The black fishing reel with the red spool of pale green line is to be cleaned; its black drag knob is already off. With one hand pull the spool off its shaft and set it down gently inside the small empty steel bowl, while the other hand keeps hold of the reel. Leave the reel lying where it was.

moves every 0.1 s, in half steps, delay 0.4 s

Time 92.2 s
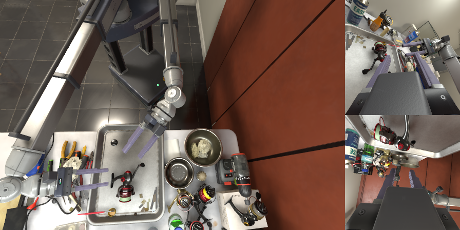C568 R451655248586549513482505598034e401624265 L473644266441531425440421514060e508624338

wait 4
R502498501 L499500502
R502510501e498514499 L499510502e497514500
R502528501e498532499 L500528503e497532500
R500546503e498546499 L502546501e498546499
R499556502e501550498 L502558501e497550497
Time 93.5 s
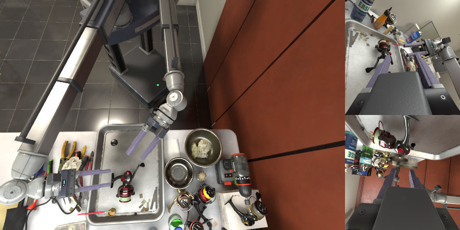C568 R451663248586550513482505598034e402631265 L473652266442532425440421513060e508631337

R500544503e498548499 L502544501e500548500
R500532503e496544499 L502532501e500544500
Re496524499 L502514501e500524500
Le500508500
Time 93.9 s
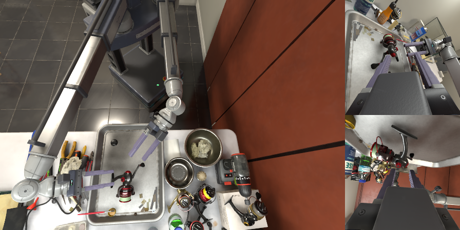C568 R451674248585550513482505598034e402642265 L473663266442533425440421512060e508642338

hold
L500496503
hold
hold
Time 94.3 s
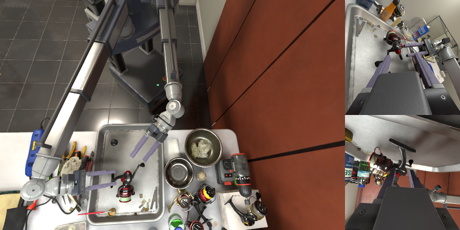C568 R451678248586549513482505598034e401647265 L473667266442531425440421513060e508647338

R504512501498500509500
R509528502497500516500
R516540503496500523500
R519544503496498526500
R520536504496498523500
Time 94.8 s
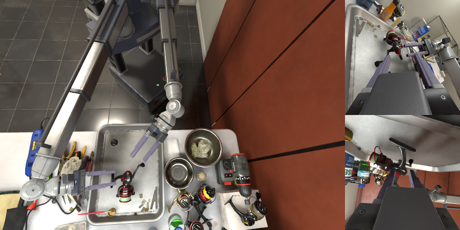C568 R451679248585550513482505598034e402647265 L473667266442532425440421513060e508647338

R517526505498500517500
R510512504
R506502502499500504500
hold
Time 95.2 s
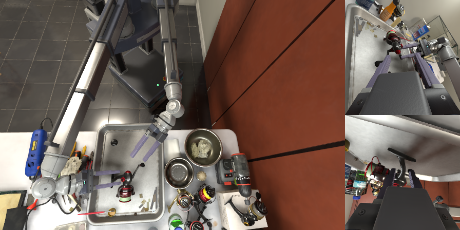C568 R454687249576564512480504598034e410647266 L473667266442532425440421513060e508647338

hold
hold
R500496500500500500466
hold
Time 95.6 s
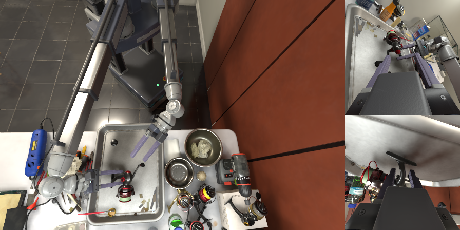C568 R456689249573567512480504598034e413647267 L473667266442532425440421513060e508647338

hold
hold
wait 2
R500496503
hold
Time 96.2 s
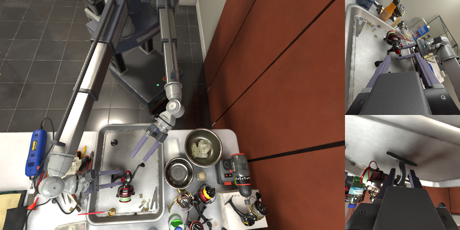C568 R456690249573567512480504598031e413647267 L473667266442532425440421513060e508647338

hold
hold
R500492503 L502492501
R500482503e498488499 L502482501e498488499
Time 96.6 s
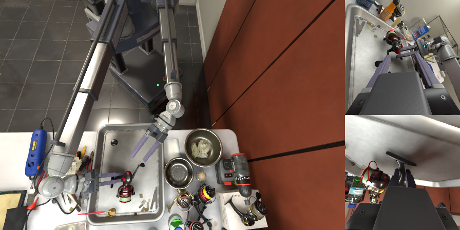C568 R456690249573567512481504598014e413647267 L473667266442532425440421513060e508647338

R502472501e498478499 L500474503e498478499
R502470501e498478499 L500474503e498478499
L500484503
hold
hold
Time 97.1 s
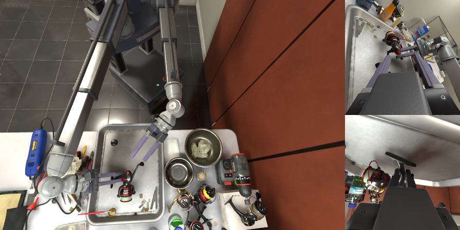C568 R456687249573567512481504598013e413645267 L473665266442532425440421513060e508645338

hold
L502498501
R499504502e498510499 L502506501e498510499
R500516503e498522499 L500516500e498522499
R500522500500500500500e498526499 L499522502e498526499
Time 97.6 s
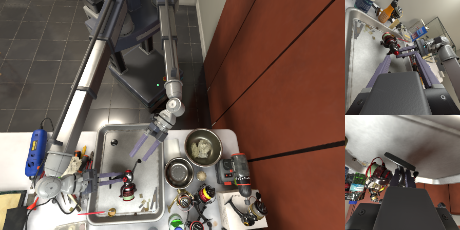C568 R456686249573567512480504598013e413643267 L473664266442532425440421513060e508643338

Re501518498 Le498518499
R500502500
L502496501
hold
hold
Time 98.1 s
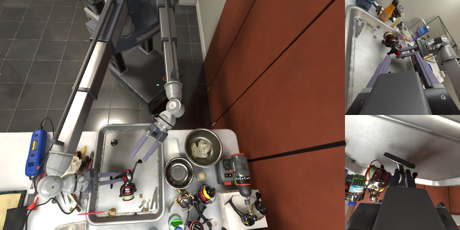C568 R456689249574566512480505598014e412647267 L473667266442532425440421513060e508647338

R502498501502500501516
hold
hold
hold
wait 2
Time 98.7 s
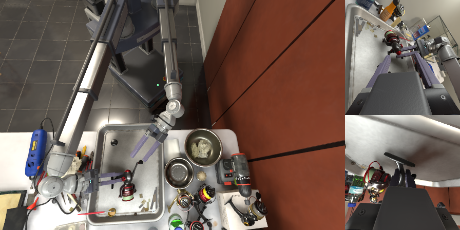C568 R455689249574567512480505598013e413647267 L473667266442532425440421513060e508647338

hold
hold
R496490502498500496500
R484478500496498489500
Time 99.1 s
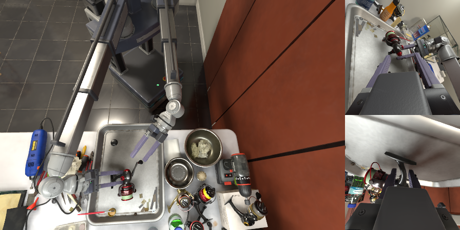C568 R456689249573567512480504598029e413647267 L473667266442532425440421513060e508647338

R476470497492494482500
R480468496482488481500
R486472495470482482500
R490474496465480482500
R493474496466480484500
R495474496466482484500
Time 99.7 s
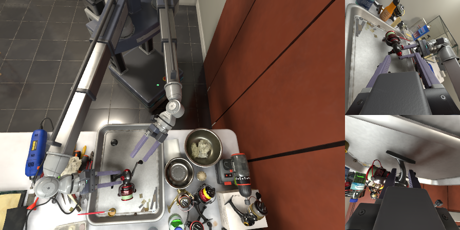C568 R452686248578562512478510597029e407647266 L473667266442532425440421513060e508647338

R498476493465482485500
R501478493464482487500
R504478493464482487521
R507478492464482487500
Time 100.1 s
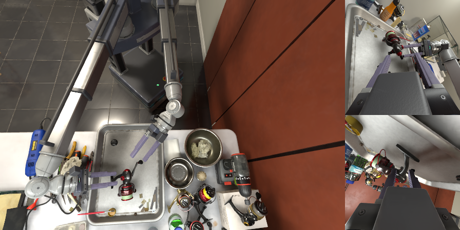C568 R451682247583555509469531590029e403647267 L473667266442532425440421513060e508647338

R509480492464480490500
R512484492464480490500
R514486493464480492500
R514488493464480492500
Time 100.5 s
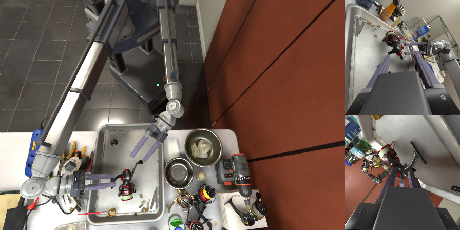C568 R451678246587549507462557573030e401647266 L473667266442532425440421513060e508647338

R515492495463480494500
R517498496463480497500
R517502499466480499500
R516506500469480502500
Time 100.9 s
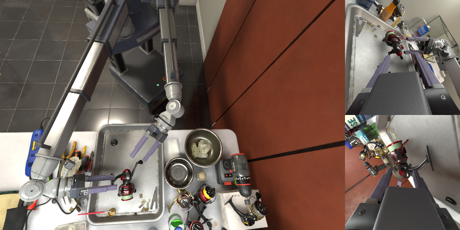C568 R453676244589545508458575551050e402647264 L473667266442532425440421513060e508647338

R511506502478486504500
R507502501487492502500
R502498501
R500496500500500500500
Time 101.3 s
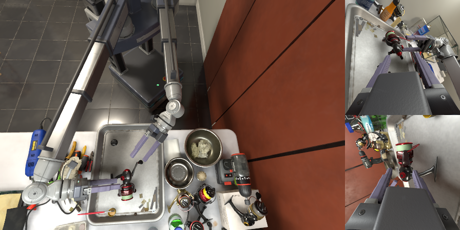C568 R456676243589546509454585525050e405647262 L473667266442532425440421513060e508647338

hold
R502496501
R509504505499498504500
R521512510498494509500
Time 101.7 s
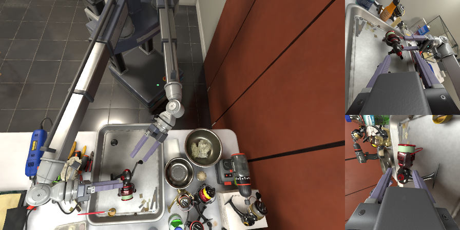C568 R457677243587548510451586515050e406647262 L473667266442532425440421513060e508647338

R530518511498492511500
R533522511497492513500
R529520509497494513500
R522514508498496509500
R512506505499498504500
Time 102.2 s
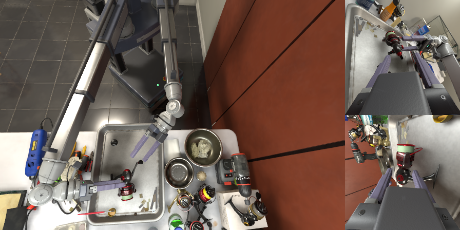C568 R459679244585551512448584514050e410647261 L473667266442532425440421513060e508647338

hold
hold
hold
R502496501500500500460
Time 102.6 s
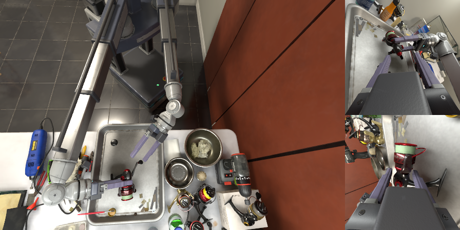C568 R464683245581557514441580510050e417647262 L473667266442532425440421513060e508647338

R502496501500500500460
R502496501500500500460
R499496502500500500460
R499496502500500500463
hold
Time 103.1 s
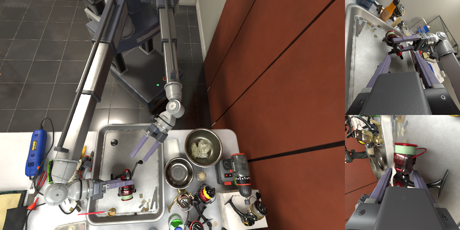C568 R465684245581558514441580510050e417647262 L473667266442532425440421513060e508647338

hold
R502496501
hold
hold
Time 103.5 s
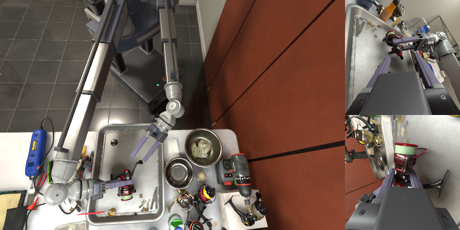C568 R465684245581558514441580510036e417647262 L473667266442532425440421513060e508647338

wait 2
R502492501 L502492501
R502484501e500490497 L502484501e500490500
R500474503e498480499 L500474503e500480500
R500472503e498478499 L500472503e499478502
R500480503
R499490502
hold
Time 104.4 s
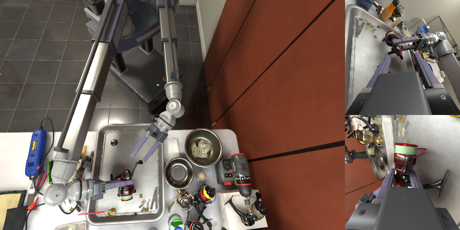C568 R465682245580558514441580510036e417645261 L473665266442532425440421513060e508645338

hold
hold
R502492501 L500494503
R502482501e500488497 L500484503e498488499
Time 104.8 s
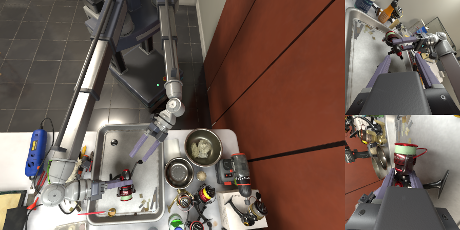C568 R465680245581558514441580510036e417643262 L473664266442532425440421513060e508643338

R500466503e500472497 L500468503e498472499
R500448503e497458497 L500450503e500458500
R500438503e495452496 L500438503e500452500
R500434503e495450496 L502436501e500450500
R499438502e495452496 L502440501e500452500
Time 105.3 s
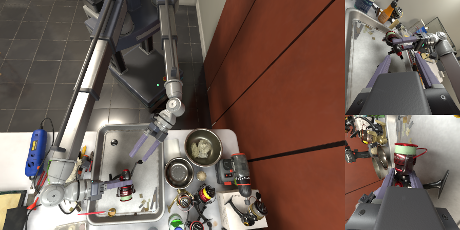C568 R465678245581558514441580510036e417641262 L473661266442532425440421513060e508641338

R499450502e500452497 L502452501e498452499
R500468500e503468497 L500470503e498468499
hold
hold
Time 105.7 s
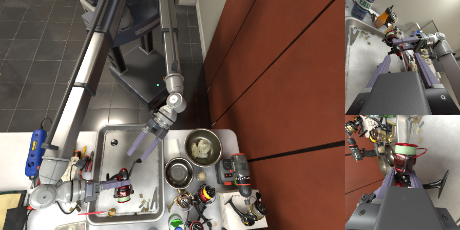C568 R465668245581556514442581510036e417633262 L473652266441531425441421514060e508633338

R500496503
hold
hold
R501498520500498503500
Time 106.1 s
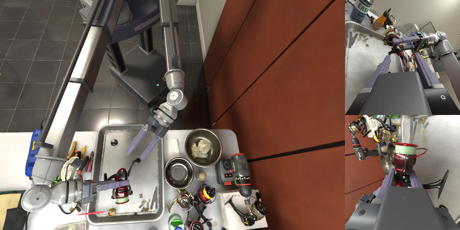C568 R465664245581558514441580510036e417627261 L473647266442532425440421513060e508627338

R503502542502498504500
R505506568502498507500 L502502504503500500500
R505510582502498510500 L503512505505498497500
R506514590501498511500 L503522508511498494500
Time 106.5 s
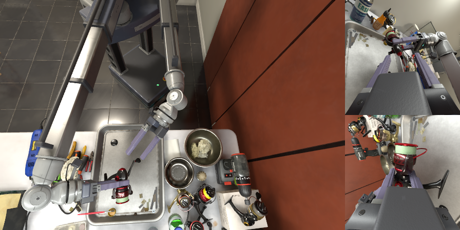C568 R465664246580558514441580510036e417627262 L473647266442532425440421513060e508627338

R505514595501498511500 L502530510515498492500
R504514596501498511500 L504536511518496492500
R505514595502498513500 L505538510519496490500
R505514592502498513500 L505536510518498492500
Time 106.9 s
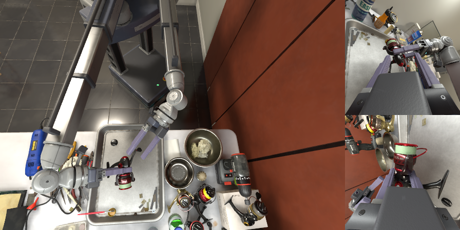C568 R466667260576562516436576510036e420627276 L474650266443536426438422509060e508627338

R504512586504498511500 L503532508516498490500
R503510572502498510500 L502526507514498493500
R504506554502498507500 L502518507510498495500
R502502528 L502508504
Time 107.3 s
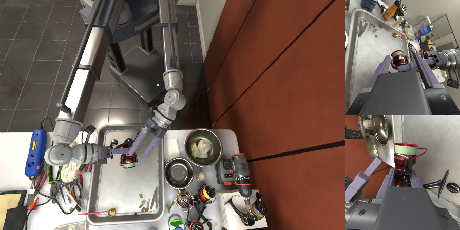C568 R467670279571568517430570510036e424627293 L474658268447548430434425499060e506627337

R501498511
L500498503500500500500
hold
hold
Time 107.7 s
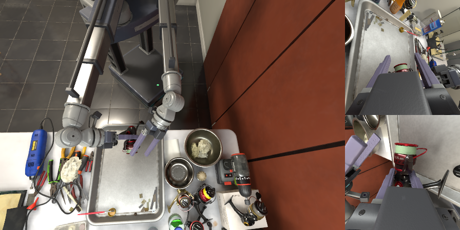C568 R467672290567572519426566510036e427627303 L475662269450555433431428492060e505627336

hold
L493510499507500495500
L483526498514500491500
L472540499520500486500
L470544503523500483500
L469542508523500483500
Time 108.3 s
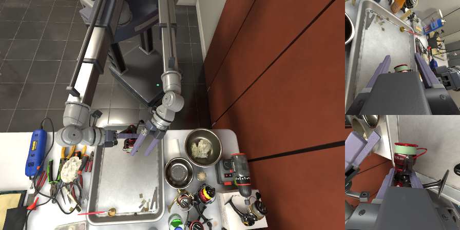C568 R467672290567572519426566510036e427627303 L475663269450557434430429491060e504627335

L474536512520500486500
L480526514515500489500
L484518512512500492500
hold
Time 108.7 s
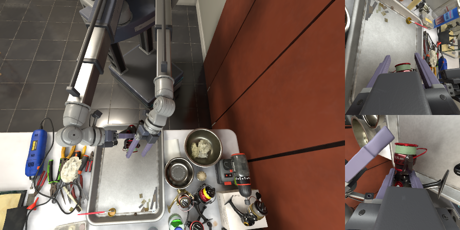C568 R467672290567572519426566510036e427627303 L469671269457570443423438482060e496627329

L497500503
hold
hold
L502496501500500500460
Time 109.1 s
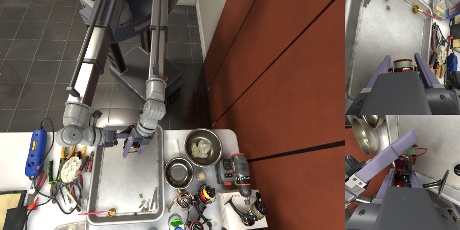C568 R467673290567572519426567510036e427627303 L465676271461577450420444476060e490627327

L502496501500500500460
L502496501500500500460
hold
L500496503500500500460
L500496503500500500460
R502496501499500502500 L500496503500500500490
L500496503500500500490
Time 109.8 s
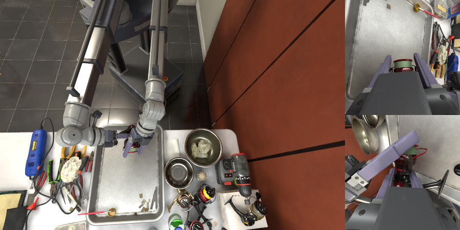C568 R467673290567572519426567510036e427627303 L465676271461577450420445476047e490627327

L500496503500500500490
hold
L500496503
hold
hold
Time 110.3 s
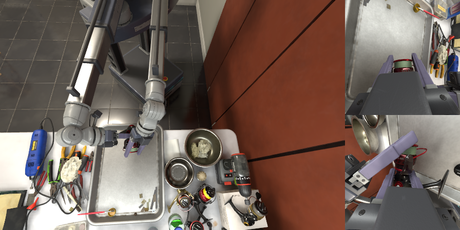C568 R467673290567572519426567510036e427627303 L465676271461577450420445477046e490627327

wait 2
R500496503500500500500 L500498500
L501498496501500498500
R499494510 L501500493500500497500
R500492516500500497500 L502498491498500496500
R499490523498500496500 L502498491
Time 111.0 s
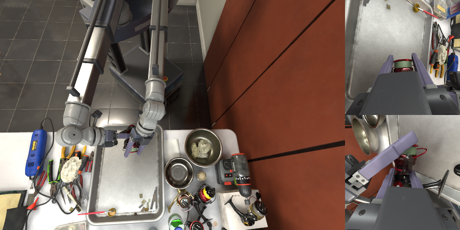C568 R467672290567572519426567510036e427627303 L465676271461577450420445477046e490627327

R499488523498500496500 L504498490498500496500
R499490523498500496500 L504498490498500496500
R498490520498500496500 L502496491497500497500
L502496491497500497500
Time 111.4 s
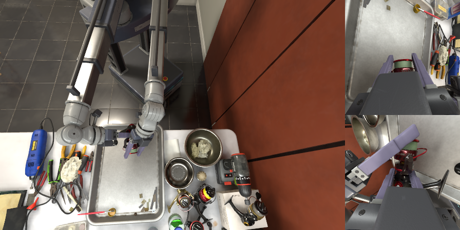C568 R467672292568571519427567510036e426627306 L465676269463578450419446477046e490627325

R499494507 L502498491
R500494503 L502498494
hold
hold
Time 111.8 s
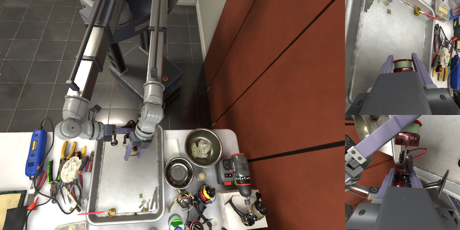C568 R467671296570569518429570509036e425627310 L466676267464578449418448477046e489627324

hold
L511488499492500501500
R500494500500500500500 L524478497483500498500
R496492486500504497500 L542468494473500495500
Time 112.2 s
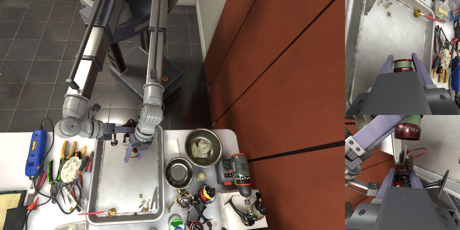C568 R467671296570569518429570509036e425627310 L466676266465578449417448477046e489627323

R494490468498508496500 L555462492467500489500
R486486446498512493500 L563460489466500484500
R483484429499516492500 L567462484467498479500
R479480418498520490500 L570466481471496475500
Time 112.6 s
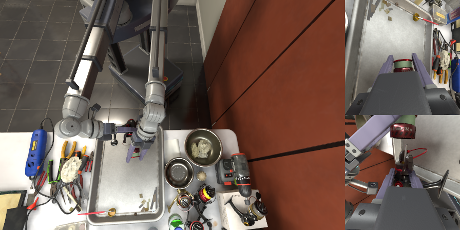C568 R466670295571569517429570509036e424627309 L470673265466574441417448483046e492627327

R480480413496520489500 L572470478474496472500
R479478412496520489500 L575476475478496467500
R477478411498522490500 L579480473483496464500
R477480411498522490500 L580486472488496463500
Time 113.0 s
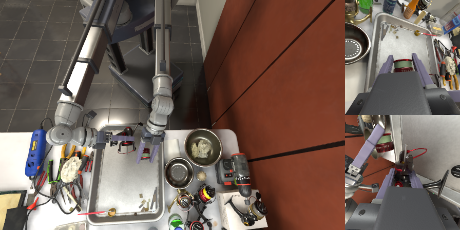C568 R463668282575565509434574516036e419627301 L483667262476563426410457492046e498627333

R480480413497520492500 L582490470493496462500
R479480415497520492500 L582496470498498463500
R479480421497520492500 L580500472502498464500
R483482435498516493500 L568502480504500471500
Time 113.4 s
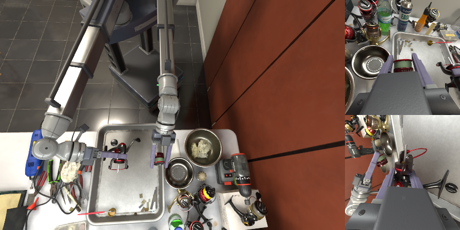C568 R459665264580560497443578523036e412627291 L498664256492558419403478494046e503627332

R490484454500512494500 L549502487504500477500
R494488476 L527500494
R498492493498502499500
L502496501
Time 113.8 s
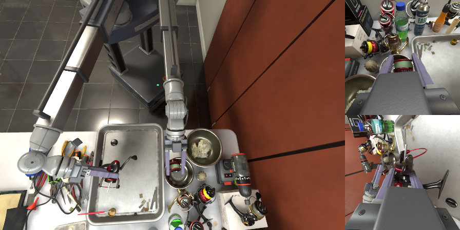C568 R455662248582555486450582529036e408627282 L513664250506558419400501494046e508627326

hold
hold
R500498503 L500500503
R500510503e498518499 L500512503e500518500
